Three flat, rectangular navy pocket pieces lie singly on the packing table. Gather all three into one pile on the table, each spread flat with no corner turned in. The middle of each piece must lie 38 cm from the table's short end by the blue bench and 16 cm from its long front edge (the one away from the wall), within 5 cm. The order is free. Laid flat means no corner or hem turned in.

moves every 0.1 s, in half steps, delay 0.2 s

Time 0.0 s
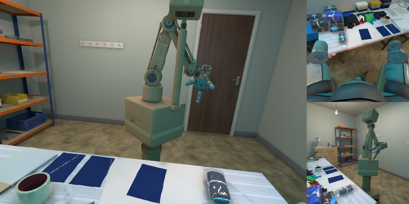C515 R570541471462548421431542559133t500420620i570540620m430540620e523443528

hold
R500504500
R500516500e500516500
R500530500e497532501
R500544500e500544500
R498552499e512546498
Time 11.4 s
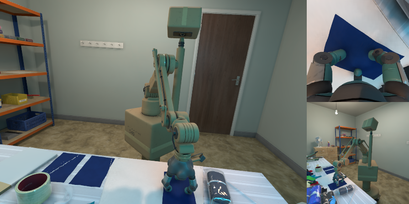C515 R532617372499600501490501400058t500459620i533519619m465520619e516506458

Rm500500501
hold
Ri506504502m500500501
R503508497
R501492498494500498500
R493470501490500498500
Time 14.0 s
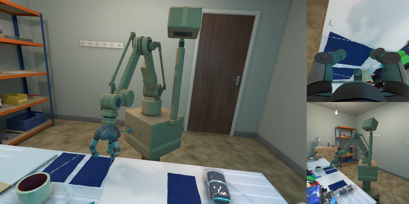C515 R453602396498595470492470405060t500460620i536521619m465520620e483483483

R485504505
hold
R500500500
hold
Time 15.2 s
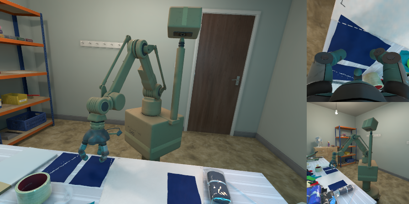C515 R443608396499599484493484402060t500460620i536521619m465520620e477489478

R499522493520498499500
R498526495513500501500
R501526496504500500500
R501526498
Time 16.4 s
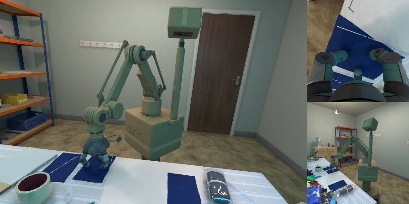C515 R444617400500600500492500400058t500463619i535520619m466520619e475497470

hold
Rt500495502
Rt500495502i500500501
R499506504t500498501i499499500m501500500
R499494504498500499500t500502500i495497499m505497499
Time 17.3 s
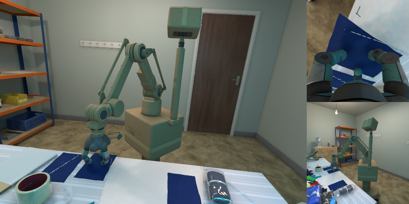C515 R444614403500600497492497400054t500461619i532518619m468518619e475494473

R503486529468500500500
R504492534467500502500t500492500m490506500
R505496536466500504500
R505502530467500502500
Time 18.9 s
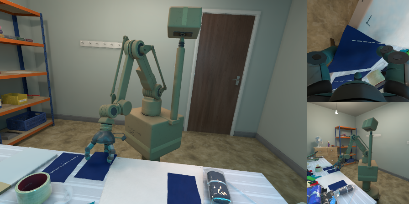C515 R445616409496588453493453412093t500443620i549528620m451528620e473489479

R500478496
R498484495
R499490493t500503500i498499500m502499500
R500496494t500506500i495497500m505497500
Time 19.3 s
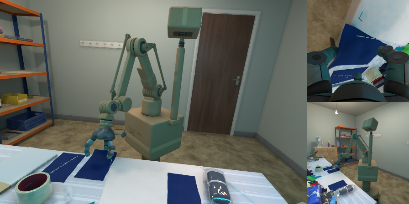C515 R445611408496588453493453412093t500443620i549528620m451528620e475486483

R500498494t500509500i492495500m508495500
R501500498t500511500i490494500m510494500
R501500503t500512500i490494500m510494500
Rt500512500i490494500m510494500
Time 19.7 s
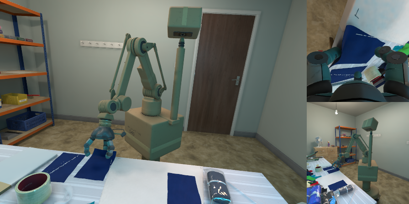C515 R445610406496588453493453412081t500450620i544525620m455526620e475485483

R500500504t500512500i489494500m511494500
Rt500512500i489494500m511494500
R500500504t500512500i489494500m511494500
Rt500512500i489494500m511494500
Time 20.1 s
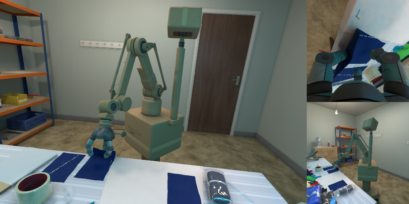C515 R445611407496588453493453412055t500463620i533519620m466520620e475485483

R500502504t500512500i489493500m511493500
R500504504t500508499i488493502m512493502
R500504504t500506499i493496501m508496501
R499504502t500504500i493496501m507496501
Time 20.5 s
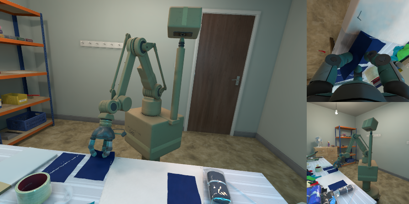C515 R445611408496588453493453412029t500477620i522513621m477513621e475485483

R499504502t500503499i493496496m507496496
Rt500500501i498499500m502499500
Rt500501499i497498498m503498498
Rt500506497i492496496m508496496
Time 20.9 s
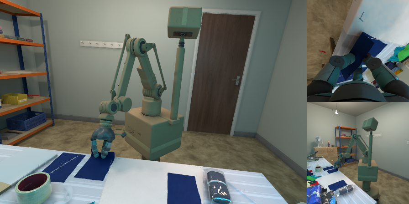C515 R445612408496588453493453412014t500482619i515508622m485509622e475486483

Rt500513492i483490487m518490487
Rt500517487i476486477m524486477
hold
R501494498m519489480
R500478494i481489481
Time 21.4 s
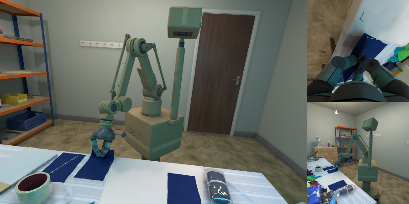C515 R445612408496588453493453412000t500487616i508505618m492505618e475486483

R499458487
R500438478503500499500
R499424471504500500500
R497410464508500501500
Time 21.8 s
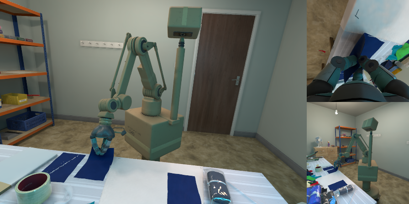C515 R445607407496588453493453412000t500487616i507504618m492505618e477483486

R497402460511500500500
R499402461511500500500
R497414464509500499500
R499434471
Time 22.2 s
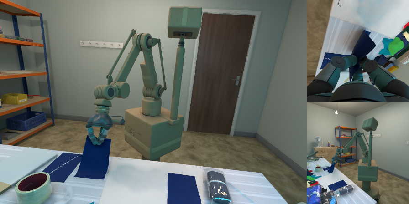C515 R444589400497591459493459409000t500487616i507504618m492505618e483477494

R499458482503500499500
R499480493502500501500
hold
hold
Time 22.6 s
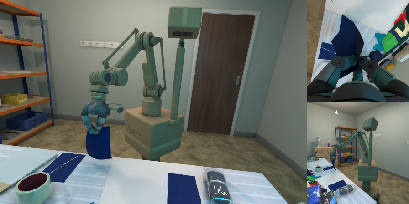C515 R444575394498593464492464407000t500487616i507504618m492505618e486475497

hold
hold
hold
hold
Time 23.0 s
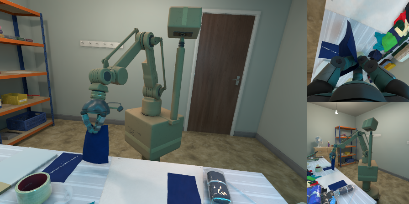C515 R444574394497593464493464407000t500487616i507504618m492505618e486475497

R517500490
R535500477
R559500461
R574500450
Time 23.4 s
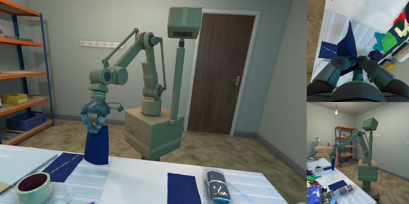C515 R445574393497593464492464407000t500487616i507504618m492505618e486475497

R585500444498500499500
R590500441
R590498441
R591498440498500499500
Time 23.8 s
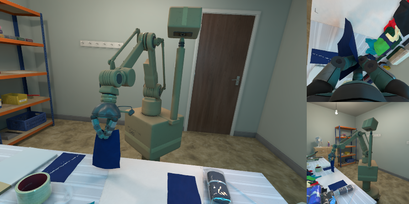C515 R460574382497593464492464407000t500487616i507504618m492505618e490476492

R591500440
R589500439
R591498440498500499500
R590498441
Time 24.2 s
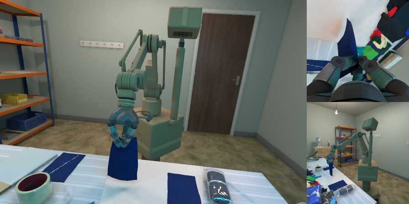C515 R479574369497593464492463407000t500487616i507504618m492505618e495480485

R590498441
R588500441497500501500
R591500440
R593500440
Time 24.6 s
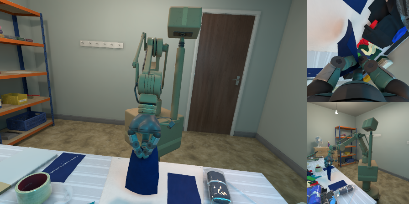C515 R498574356497593463492463407000t500487616i507504618m492505618e501486476

R590500441498498499500
R590502443
R588512458
R584526478498500499500
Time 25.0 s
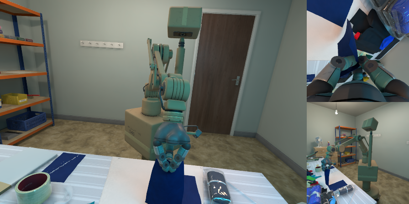C515 R517574343496593462492462408000t500487616i507504618m492505618e509494466

R558540517
R530552549
R509556568
R501556572
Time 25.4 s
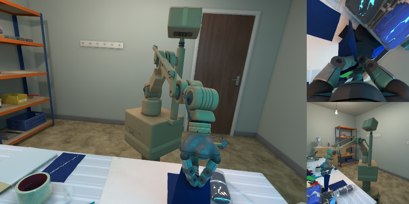C515 R534580338496592462493462408000t500487616i507504618m492505618e516502461

R498554570503500499500
R497554572
R499556573
R499554573
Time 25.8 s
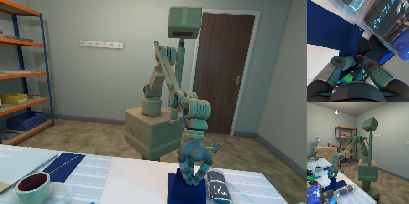C515 R535592353497592461492461408000t500487616i507504618m492505618e517496467

R500554569
R500552565
R500544554
R501538541
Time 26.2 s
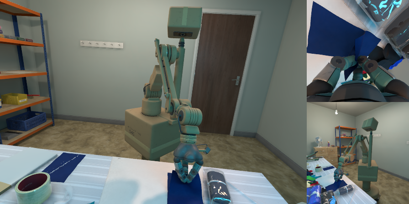C515 R536604368497592461492461408000t500487616i507504618m492505618e518493469

R501532530
R501526524
R501514513502500501500
R500504504
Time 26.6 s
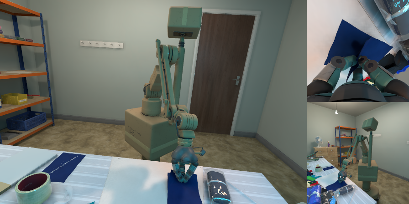C515 R536613377497592462492462408000t500487616i507504618m492505618e519494469

hold
hold
hold
R500496504m519489481
R501492509t500506494i489494489m512493488
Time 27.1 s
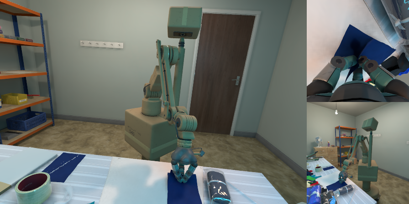C515 R536615379497593462493462408000t500487616i507504618m492505618e519494468

R500490515t500495500i504502498m496503499
R500494522t500487503i515509501m485508501
R502496527t500485504i518510503m482510503
R503496531i516509502m485509502
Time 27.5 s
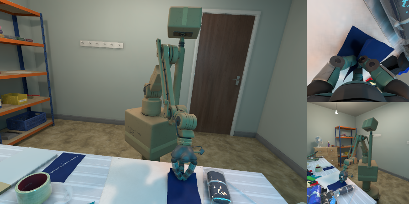C515 R536614381497593462493462408002t500485615i508505617m491505617e519493470

R503488536i509505501m491505501
R503476536i504502500
R502458527m499501500
R501446513t500498500i503501500m498501500
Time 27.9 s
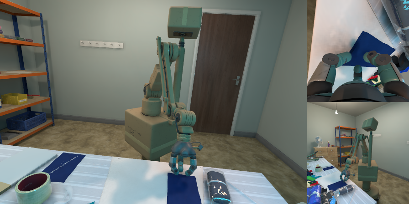C515 R537612388497593462493462408034t500472620i523513619m476514619e519490473

R500452506t500495500i505503500m495503500
R499468502t500492500i508505500m492504500
R500484500t500490500i510506500m490506500
Rt500492500i508505501
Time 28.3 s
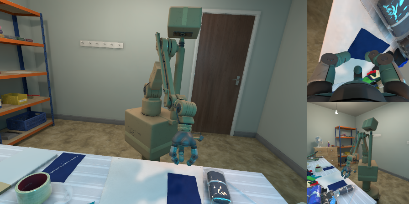C515 R537602391497593463493462408040t500469620i526515619m474515619e518483481

hold
hold
R482498501503500499500
R460498503504498500500
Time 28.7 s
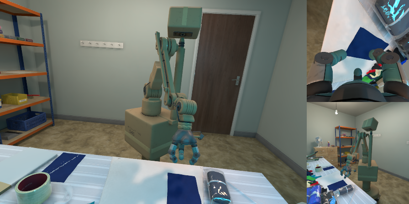C515 R537601391497593462493462408059t500460620i534520620m466520619e517482482

R434500504504498500500
R415500507
R402500508
R397500508
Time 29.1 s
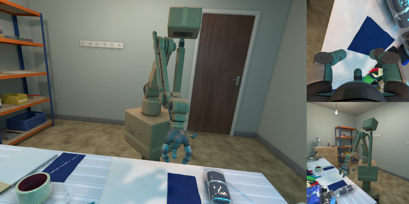C515 R527601392498594465493465407060t500460620i535520620m465520619e514482483

R396500506
R394500507502500501500
R394500507
R396500508
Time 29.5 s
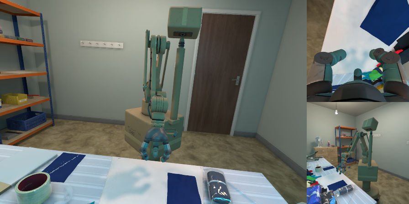C515 R505601394498594465493465407060t500460620i535520620m465520619e505480484

R396500508
R396500508
R396500506502500501500
R396500506
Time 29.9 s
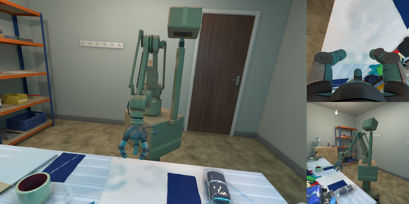C515 R482601396498594466493466406060t500460620i535520620m465520619e496480484

R396500508
R396500508
R396500508
R396500508
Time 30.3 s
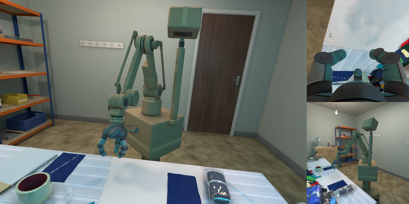C515 R460601397498594466494466406060t500460620i535520620m465520619e487481485

R396498508502500501500
R396500506
R396500506
R397500508
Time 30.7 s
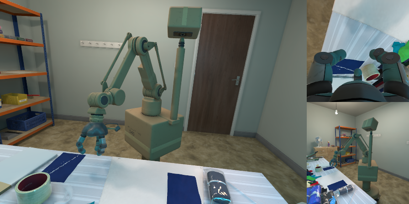C515 R437601399498594467494467406060t500460620i535520620m465520619e477484485

R402504508
R412508505
R431508505
R455506504
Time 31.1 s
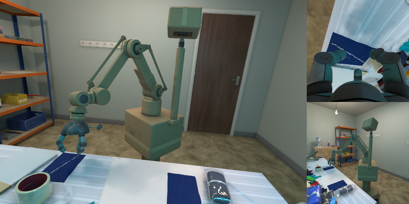C515 R416602401499594467494467406060t500460620i535520620m465520619e467488484

R478502502
hold
hold
hold
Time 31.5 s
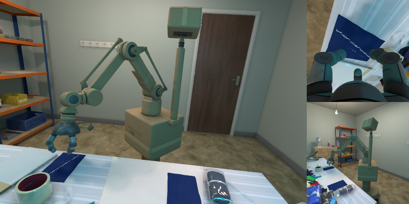C515 R407603402498594467494467406060t500460620i535520620m465520619e462492484

hold
R501504498506500500500
R500510496513500501500
R499518491518500499500
R499522491522500498500
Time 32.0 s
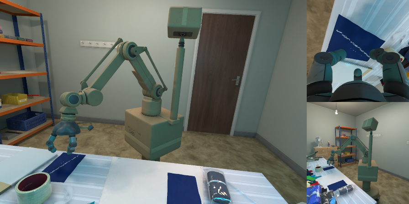C515 R407604402498595469494469405060t500460620i535520620m465520619e462492483

R500524489524500499500
R500524489524500499500
R502522490524500499500
R500522494522500498500
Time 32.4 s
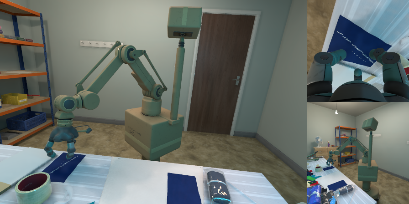C515 R407608400499599484494484402060t500460620i535520620m465520619e461498477

R500524496515500500500
R500526496508500501500
R501526498
R500524500
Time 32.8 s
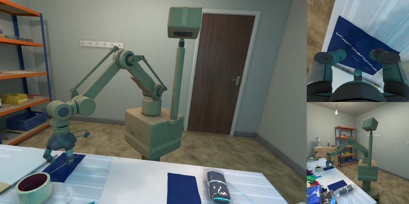C515 R407613398500600499494499400060t500460620i535520620m465520619e459505471

R501514509
R501512520500502500500
R501512529m500500501
R501512535500502500500t500497501
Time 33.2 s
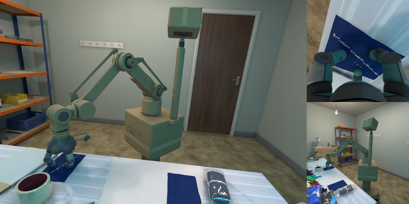C515 R407617398500600500494500400059t500461619i535520619m465520619e458507470

R501512530
R501512524t500495502m500500501
R500512515
Rt500494502
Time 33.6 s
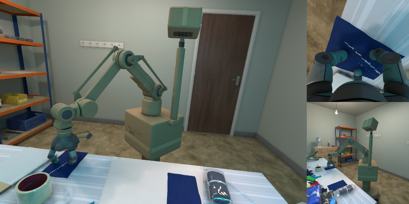C515 R408617404500600499492499400058t500462619i535520619m465520619e459504473

hold
Rt500494502m500500501
R499510504t500494502
R499498504t500493502
R498484506496502500500t500492501i502501501m498501501
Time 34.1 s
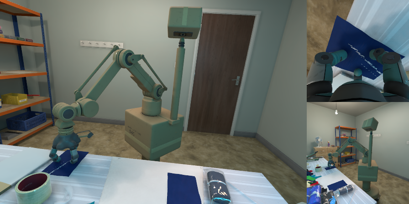C515 R408617405500600500492500400059t500461619i535520619m465520619e459503473

R500472511487502501500t500490500i505503500m495503500
R503468519478500502500t500493499i507504500m493504500
R503476525471500501500t500493499i509505499m491505499
R501484529467500502500t500493499i510506499m490506499
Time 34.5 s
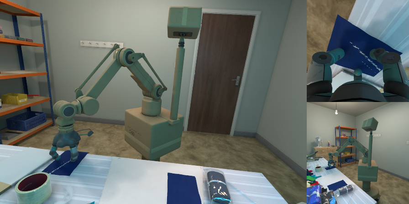C515 R408614407499600496491496400066t500454621i536521620m464521620e459500476

R502490533467500502500t500494500i509505500m491505500
R503494536467500502500
R503500531467500502500m496502500
R502508527469500503500t500499500
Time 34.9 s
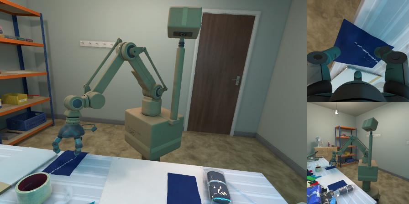C515 R408610412498596473492473404086t500445620i546527619m454526620e461492485

R503526520480500501500
R501542513491500501500
R498544495
R498534478
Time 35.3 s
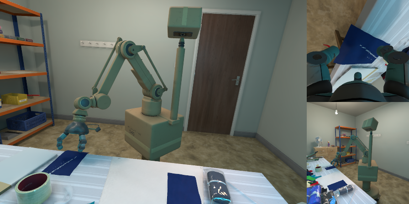C515 R409612418496589454492454412093t500443620i549528620m451528620e458490489

R499520470
R499504470
R499488480
R500476494
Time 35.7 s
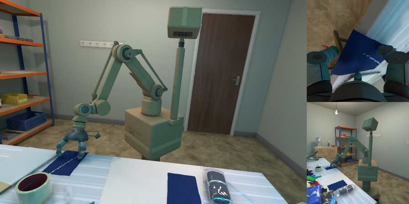C515 R409620415496588453492453412093t500443620i549528620m451529620e455496484

R500470500
R500470500
R499474497
R500478496
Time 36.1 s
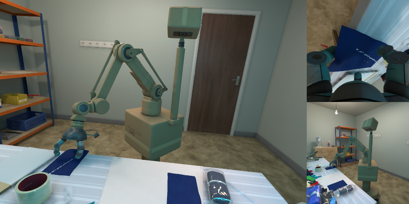C515 R409616412496588453492453412093t500443620i549528620m451529620e457494485

R500484494
R499488493t500501500i499499500m501499500
R499494493t500505500i496498500m504498500
R500498496t500508500i493496500m507496500
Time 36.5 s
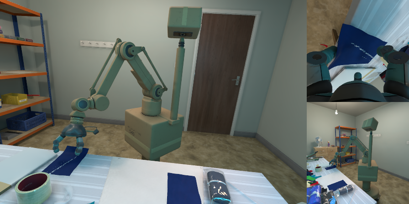C515 R409611411496588453492453412093t500443620i549528620m451529620e459492486

R501500498t500511500i491495500m510494500
Rt500512500i490494500m510494500
R501500503t500512500i490494500m510494500
R500500504t500512500i489494500m511494500
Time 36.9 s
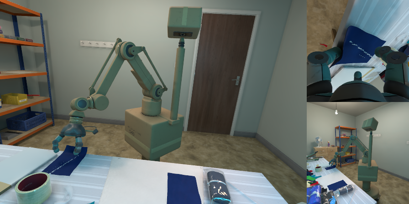C515 R408610410496588453492453412081t500450620i544526620m456526620e459492486

Rt500512500i489494500m511494500
R500500504t500512500i489493500m511494500
Rt500512499i489493499m511494499
R500502504t500512499i488493499m511493499
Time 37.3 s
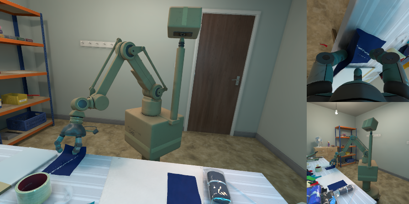C515 R408610410496588453492453412055t500464620i533519620m467519620e459491486

R500504504t500511499i488493502m512493502
R500504504t500505500i490494503m510494503
R501504503t500505500i494497501m506497501
R501504503t500502500i494497499m506497499
